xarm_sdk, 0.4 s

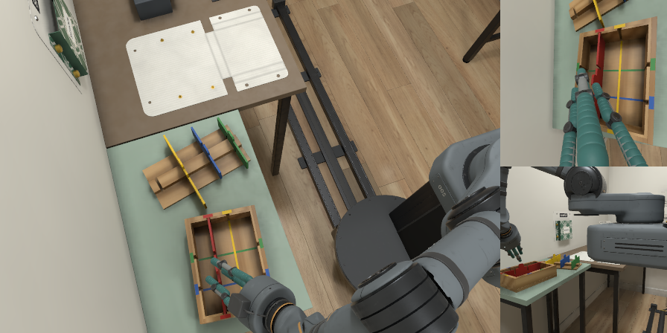R 641 -35 132, 42 -62 -66, -83 -55 -1, 32. Base. Camera 603 92 1024, -11 -36 -93, -95 32 -1
arm.set_servo_cartesian([640.8, -35.3, 132.3, -179.1, -48.4, -57.2])
arm.set_gripper_position(213)
base.move(0.0, 0.0, 0.0)

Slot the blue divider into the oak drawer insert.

arm.set_servo_cartesian([639.1, -34.4, 132.5, -179.7, -48.2, -39.0])
